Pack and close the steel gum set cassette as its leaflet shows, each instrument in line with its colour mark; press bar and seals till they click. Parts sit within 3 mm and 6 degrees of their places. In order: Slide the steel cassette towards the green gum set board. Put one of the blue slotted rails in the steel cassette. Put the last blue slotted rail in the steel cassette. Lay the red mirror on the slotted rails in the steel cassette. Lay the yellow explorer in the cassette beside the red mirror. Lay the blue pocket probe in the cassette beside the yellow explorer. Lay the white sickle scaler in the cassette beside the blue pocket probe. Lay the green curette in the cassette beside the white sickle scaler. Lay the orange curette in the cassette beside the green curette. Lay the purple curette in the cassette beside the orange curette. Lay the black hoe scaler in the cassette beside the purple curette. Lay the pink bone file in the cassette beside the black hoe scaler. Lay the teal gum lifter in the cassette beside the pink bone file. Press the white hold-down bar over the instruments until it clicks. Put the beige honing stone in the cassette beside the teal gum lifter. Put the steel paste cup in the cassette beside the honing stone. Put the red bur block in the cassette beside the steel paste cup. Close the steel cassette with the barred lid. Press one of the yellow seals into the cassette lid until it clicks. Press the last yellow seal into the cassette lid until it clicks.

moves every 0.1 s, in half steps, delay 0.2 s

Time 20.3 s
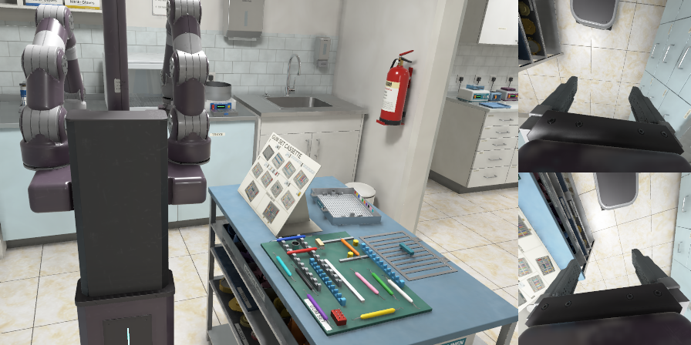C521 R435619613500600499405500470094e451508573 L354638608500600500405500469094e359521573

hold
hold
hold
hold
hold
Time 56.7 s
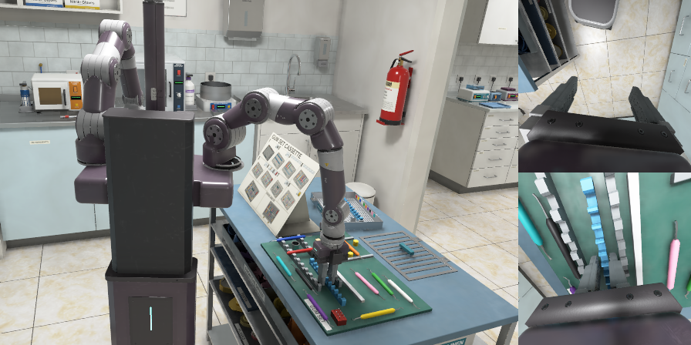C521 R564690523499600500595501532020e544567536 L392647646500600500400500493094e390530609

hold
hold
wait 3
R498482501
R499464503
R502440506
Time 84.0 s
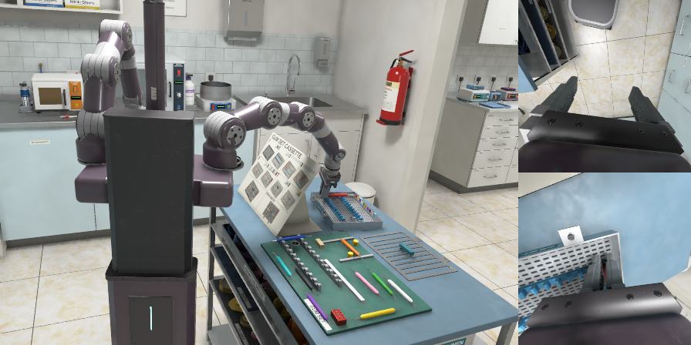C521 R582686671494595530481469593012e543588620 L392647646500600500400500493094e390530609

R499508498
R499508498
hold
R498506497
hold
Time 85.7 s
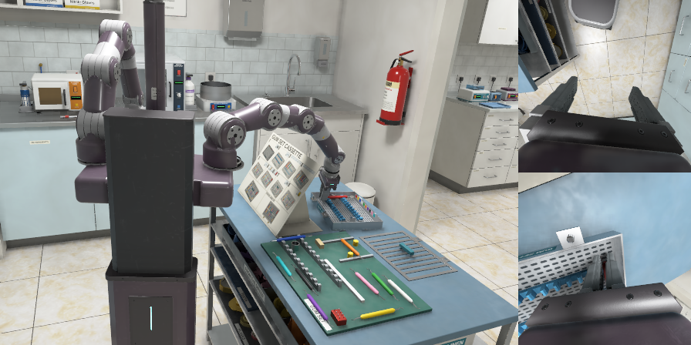C521 R582688672494595531481469593012e543590620 L392647646500600500400500493094e390530609

R499502498
hold
hold
hold
R498496497502500499514
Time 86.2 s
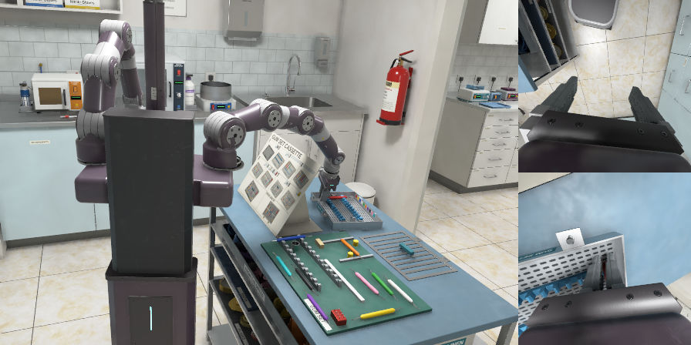C521 R582689672494595530481470593012e543592620 L392647646500600500400500493094e390530609

R498496497502500499504
R499494498
R498484494
R500468488
R501450480498506501500
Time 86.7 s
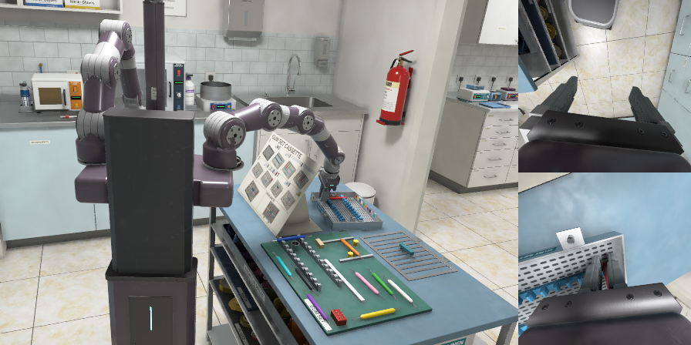C521 R582688671494595530481469593016e543590620 L392647646500600500400500493094e390530609

R503438472495512503500
R503436457494522506500
R504444445491532508540
R508458435489536509540
R508468428489536509540
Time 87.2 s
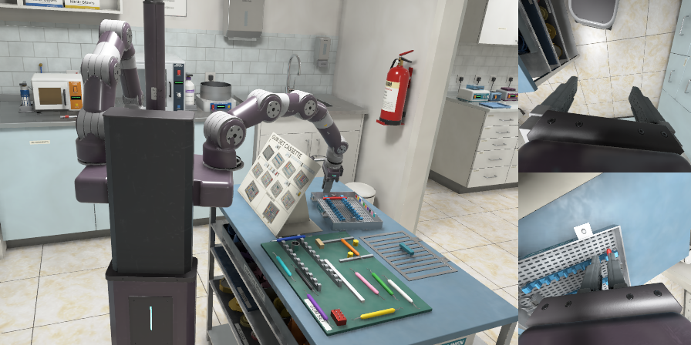C521 R584674662496596528497472596027e543574615 L392647646500600499400500493094e390530609

R509480422491538508538
R508486421490538507500
R507492419490536507500
R508496418490538507500
R508498418490538507500
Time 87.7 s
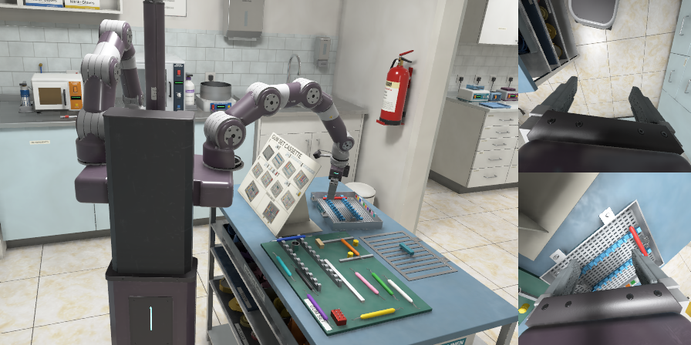C521 R587669641497598520534482592094e545564607 L392647646500600499400500493094e390530609

R508498418489538505500
R508498418491538504500
R508498418491538504500
R508498418492538503500
R508500418491538501500
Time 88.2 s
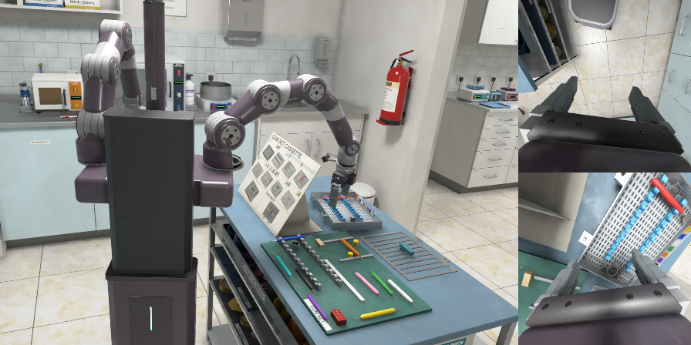C521 R590669620499599513565491576094e547560597 L392647646500600499400500493094e390530609

R509498420491538501500
R508498418491538501500
R508498418491538501500
R508498418491538501500
R509498420493538500500
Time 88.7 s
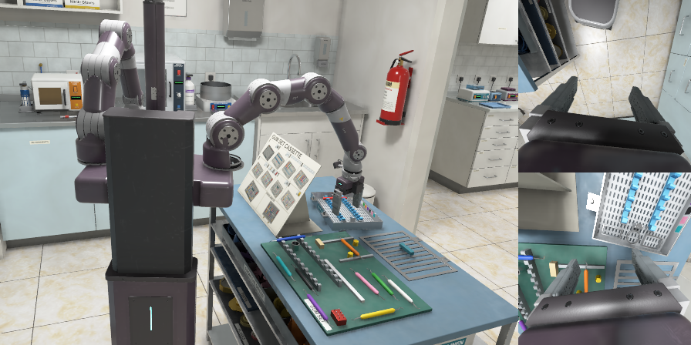C521 R592669599501600506587496550094e549558587 L392647646500600500400500493094e390530609

R509498420492538498500
R507498419492538498500
R507498419492538498500
R507498419493538497500
R508498421493538497500
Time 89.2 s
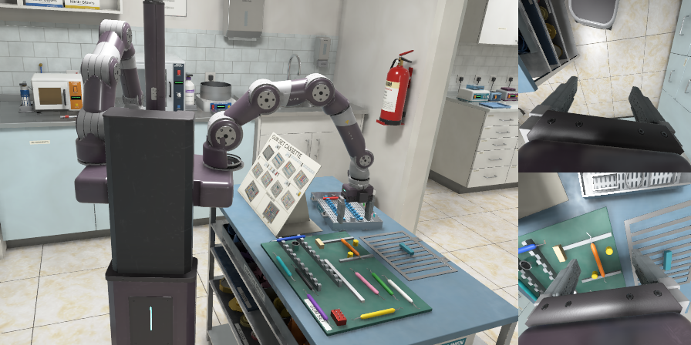C521 R595669580503600500598497520094e550557577 L392647646500600500400500493094e390530609

R508498421492538496500
R509498420492538496500
R508498418492538496500
R508498418492538496500
R508498421494538494500
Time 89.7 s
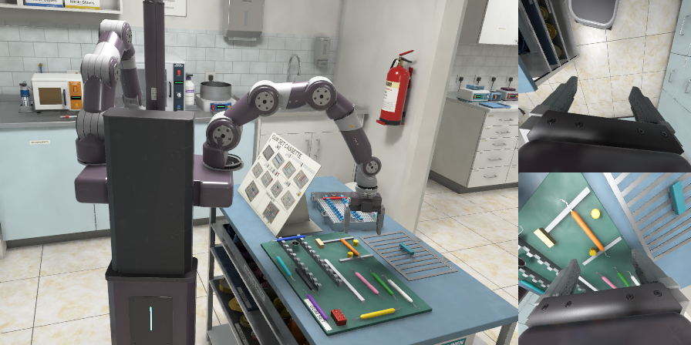C521 R598669557505600492598494482094e551558567 L392647646500600500400500493094e390530609

R508498421493538493500
R508498421493538493500
R508498421495538492500
R509498420493538490500
R509496420493538490500
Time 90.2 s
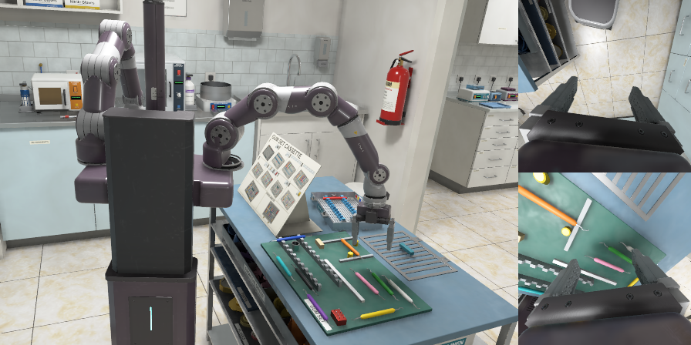C521 R600669539507599486587488453094e551561557 L392647646500600500400500493094e390530609

R508498421493538490500
R509498420493536490500
R509502420493536490500
R508504421495538489500
R507510423494538487500
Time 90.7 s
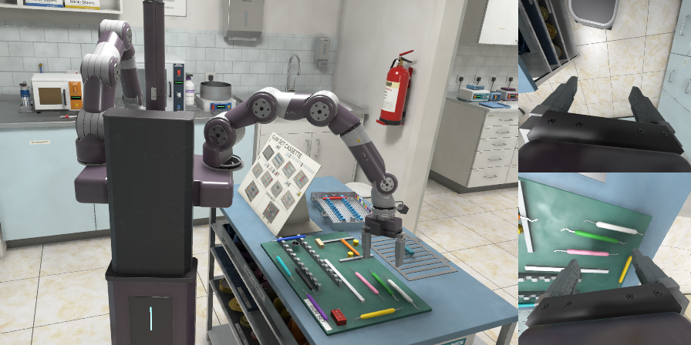C521 R604669516509597478562477425094e550566547 L392647646500600500400500493094e390530609

R508514425494536487500
R508520435495532489500
R505528446495528489500
R503530465497516492500
R501528483498506497500
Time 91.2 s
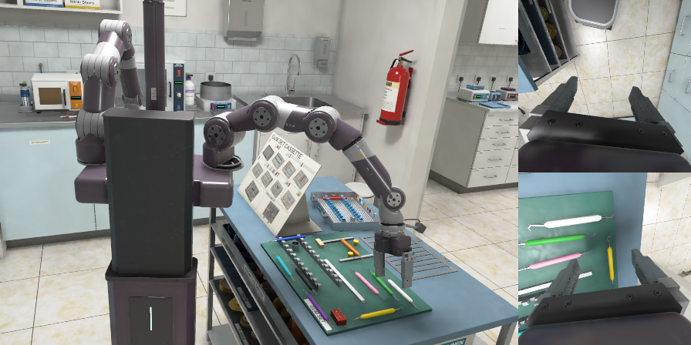C521 R606675499510595472535470411094e551576539 L392647645500600500400500493094e390530609

R501518494
hold
R498498501
hold
hold
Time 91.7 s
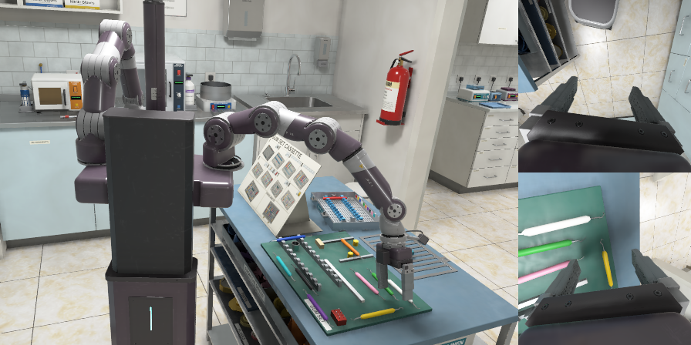C521 R606679497511595471534469411094e551580538 L392647646500600500400500493094e390530609

hold
hold
R499498503
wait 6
R499504498500500500460
R499512496500500500460
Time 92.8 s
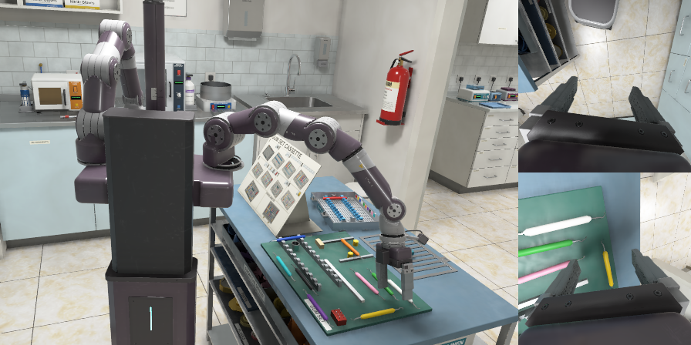C521 R606679498511595471534469411094e551580538 L392647646500600500400500493094e390530609

R501520494500500500460
R501524494500500500460
R500526493500500500466
R502526492
R502524492
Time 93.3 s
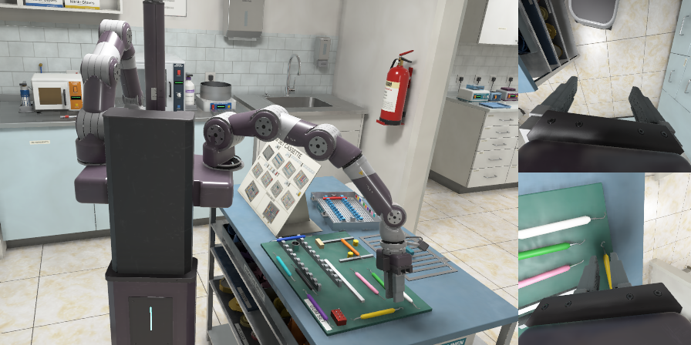C521 R607685496510595471535469411018e552587537 L392647646500600500400500493094e390530609

R500520493
R499514496
R499508498
R499502498
hold
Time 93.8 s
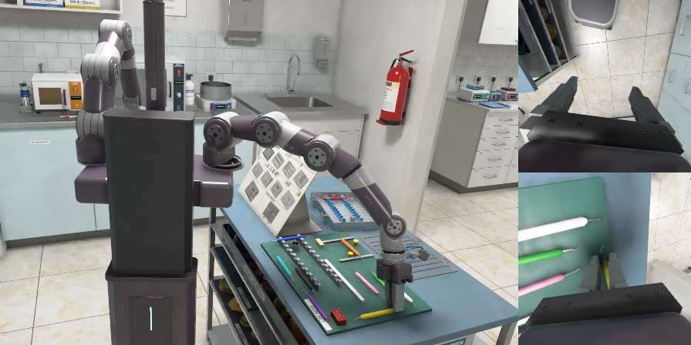C521 R608690494510595471535469411018e552593536 L392647645500600500400500493094e390530609

hold
R498498501500500500482
hold
hold
hold
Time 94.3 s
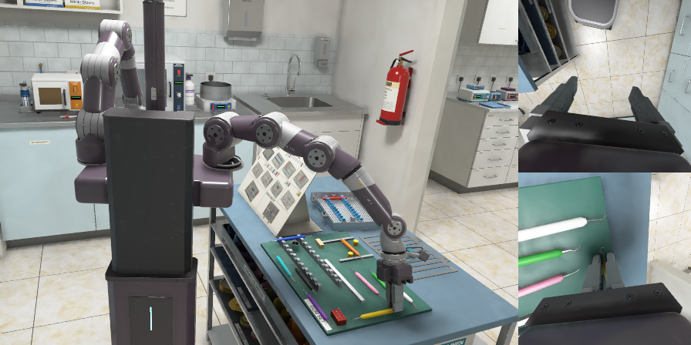C521 R608690494510595471535469411011e552593536 L392647646500600500400500493094e390530609

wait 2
R498484501
R498464501
R496442505501494502500
R496430512501488504500
R494432530503478508500
R491442549503470512500
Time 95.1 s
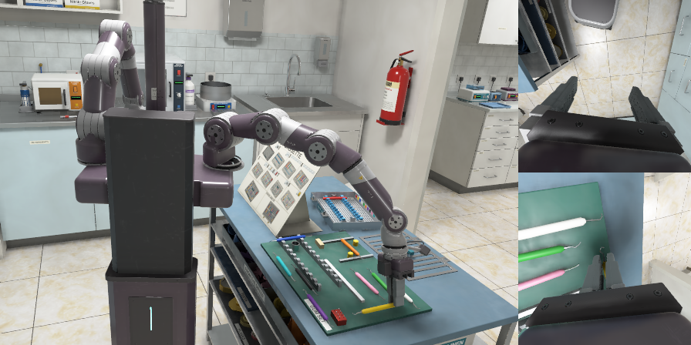C521 R608681495511595472537470412011e551583537 L392647645500600500400500493094e390530609

R491456566504464514500
R490472576506462513500
R488484580506462513500
R488492580505464511500
R487496583505464511500
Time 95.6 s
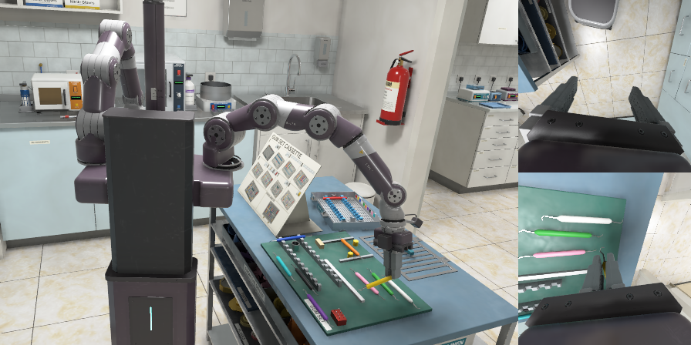C521 R605670512509597478566478429011e551569544 L392647646500600500400500493094e390530609

R487498583507462510500
R487500583507462510500
R487500583507462510500
R489498581505462508500
R487500583507460507500
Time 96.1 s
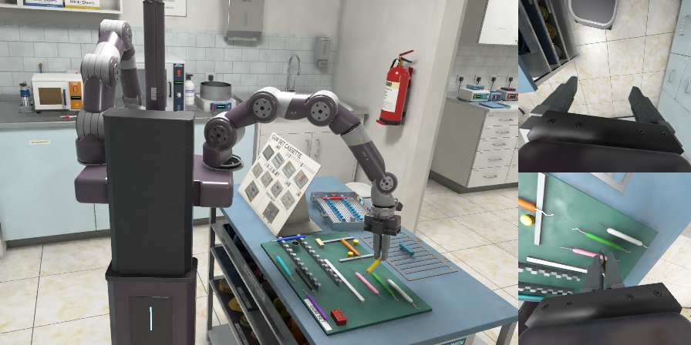C521 R602669533507599485588487454011e551563554 L392647646500600500400500493094e390530609

R487500583507460507500
R487500583507462507500
R489498581506462506500
R489498581506462506500
R487500583508462504500
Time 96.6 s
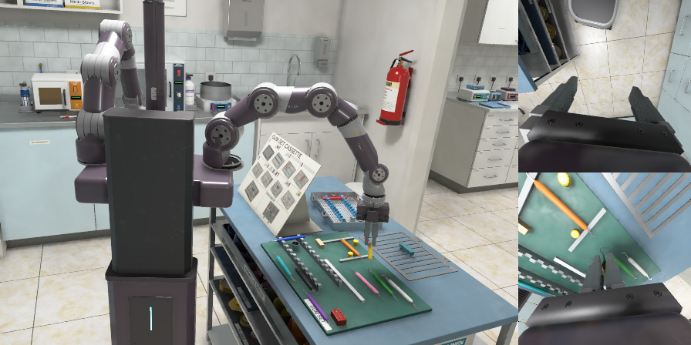C521 R599670554505600492599494487011e551560564 L392647646500600500400500493094e390530609

R487500583508460504500
R488498580508460504500
R488498580508462504500
R487498583508462502500
R487500583508460502500
